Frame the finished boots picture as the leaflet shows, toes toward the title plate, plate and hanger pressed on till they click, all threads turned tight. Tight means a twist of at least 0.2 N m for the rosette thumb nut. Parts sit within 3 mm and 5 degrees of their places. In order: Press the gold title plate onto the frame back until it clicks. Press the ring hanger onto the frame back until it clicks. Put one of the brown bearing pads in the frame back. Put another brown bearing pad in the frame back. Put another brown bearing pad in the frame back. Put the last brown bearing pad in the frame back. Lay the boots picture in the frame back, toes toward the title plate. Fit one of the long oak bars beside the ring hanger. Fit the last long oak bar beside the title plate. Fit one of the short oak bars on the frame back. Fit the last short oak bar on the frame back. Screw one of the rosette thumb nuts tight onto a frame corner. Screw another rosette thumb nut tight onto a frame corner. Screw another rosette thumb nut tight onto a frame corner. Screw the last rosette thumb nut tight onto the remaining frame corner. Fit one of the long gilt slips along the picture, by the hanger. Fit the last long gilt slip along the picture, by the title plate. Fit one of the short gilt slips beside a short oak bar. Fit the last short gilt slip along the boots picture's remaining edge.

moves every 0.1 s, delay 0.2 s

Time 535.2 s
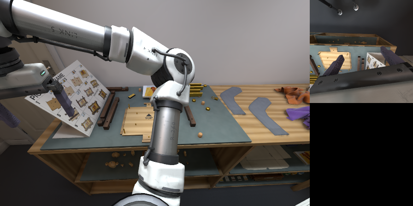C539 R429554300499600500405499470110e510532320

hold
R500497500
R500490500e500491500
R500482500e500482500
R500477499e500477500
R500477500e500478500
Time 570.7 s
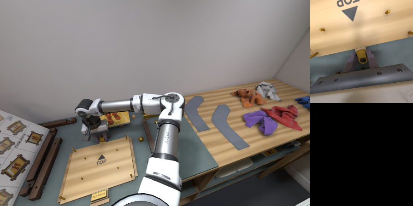C539 R426641341500600500404500471036e515573333

R500493500
R499486502500501500506
R493482509500502500500
R486483517500506500500
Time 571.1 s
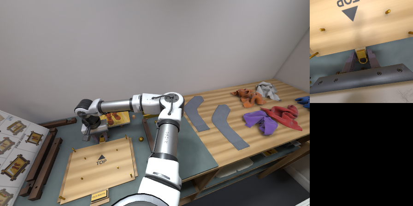C539 R426640341500600500404500471036e515573333

R481487523500519500500
R478492527501532500500
R474496533501538500500
R470498537501539500500
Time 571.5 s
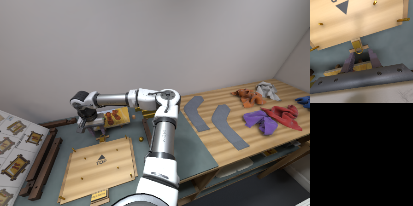C539 R421633347500600500401500483042e510570334

R468499540501539500500
R467500541501539500500
R467500541501539500500
R468500540501537500500
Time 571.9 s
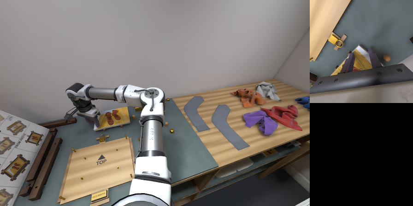C539 R409632362500600500407501538042e495569335

R473500533501531500500
R480500524501523500500
R489500513502512500500
hold
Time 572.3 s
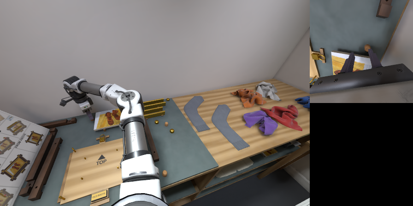C539 R396631378501600499438501579042e474571333

R500500501501500500500
hold
hold
hold
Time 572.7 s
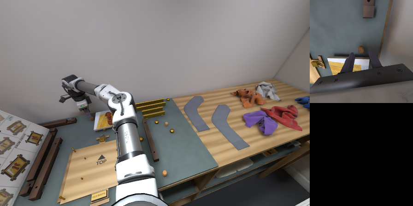C539 R393631381501600500447500585042e469572332

R501504501
R502509500
R502514500500500501500
R501516500
R501517500
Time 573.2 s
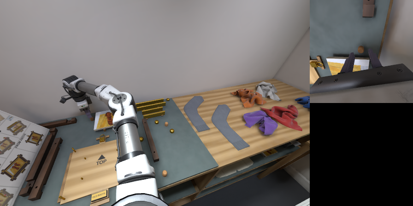C539 R393632381501600500447500585042e469573332

R500516500
R500513500
R500510499
hold
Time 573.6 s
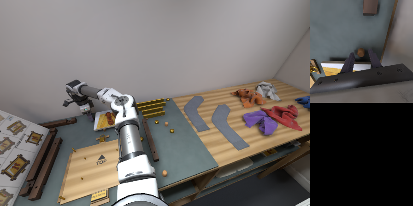C539 R394640381500600500447500585042e470576333

hold
hold
R500500500500500500460
R500500500500500500460
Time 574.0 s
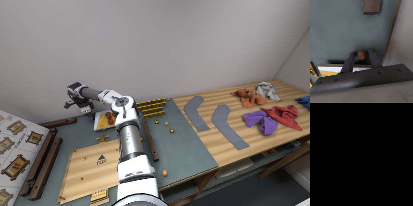C539 R394642381500600500447500585042e470577333

R500500500500500500460
hold
R500500500500500500465
hold
hold
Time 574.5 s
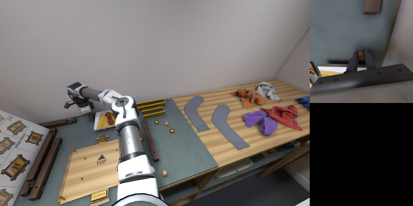C539 R394642381500600500447500585021e470577333

hold
R500493499
R501486495
R505482483
R510483469
R514487456
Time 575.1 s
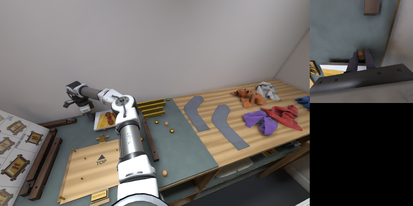C539 R394639380500600500447500585021e471576333

R516493448
R517496445
R517497445
R517498445
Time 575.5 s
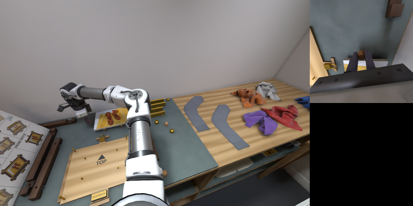C539 R399634364500600501447499585021e485570335

R516498445
R516498445
R516499445
R516500448
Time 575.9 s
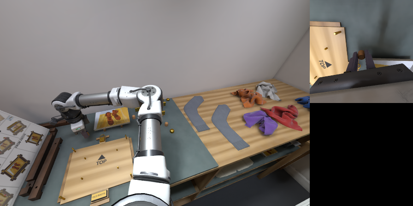C539 R405633344500600501447499585021e496566335

R514502454
R509506468
R504508483
R502506494
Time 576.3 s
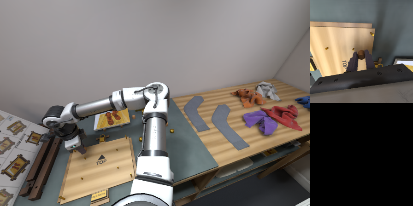C539 R412633320500600501447500585021e501563334

hold
hold
R499500500
hold
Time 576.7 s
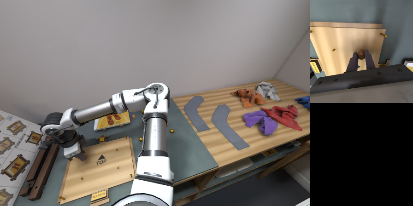C539 R414636315500600500447500585021e501564334

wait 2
R500501500
R500503499
R500505499500500501500
R500505499
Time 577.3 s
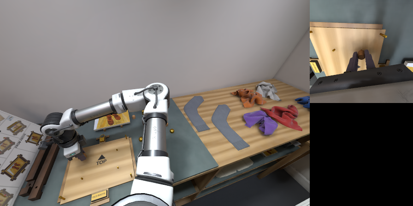C539 R414636316500600500447500585021e501564334

R500505500
R500505500
R500505500
R500505500
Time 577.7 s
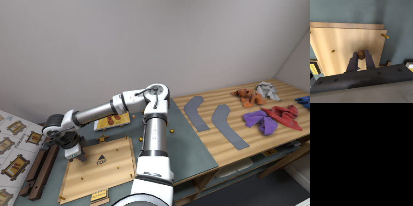C539 R414637315499600500447500585021e501565334

R500505500
R500505500
R500504500
hold
